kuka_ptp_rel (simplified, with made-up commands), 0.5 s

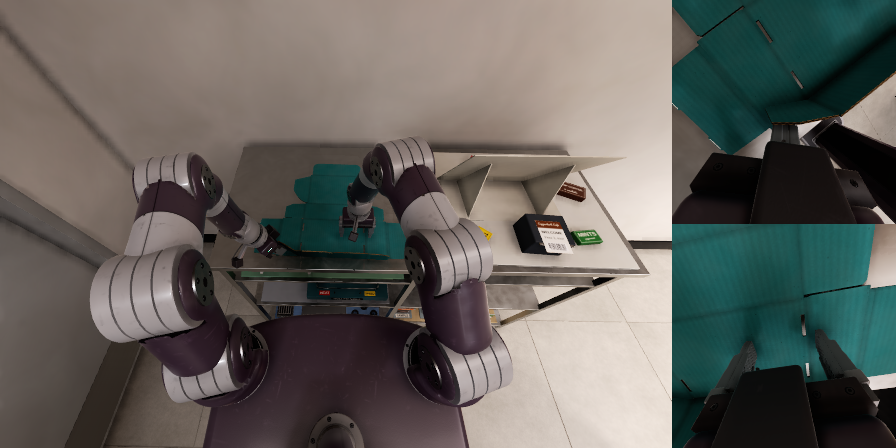R joints -17 49 22 85 -2 22 20, 477 -67 15, 4 0 -100, -3 -100 0, 85. L joints 12 18 61 86 66 23 -124, 400 178 32, 15 -34 -93, -76 -64 11, 0. Torso joints 823. Base. Head 0 57. Camera 11 1 786, 55 0 -84, 0 -100 0

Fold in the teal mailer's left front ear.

R: GRIP(85.0)
L: PTP_REL {A1 -6.27, A2 12.09, A3 -20.26, A4 5.92, A5 -12.08, A6 0.17, A7 36.12}
L: GRIP(0.2)
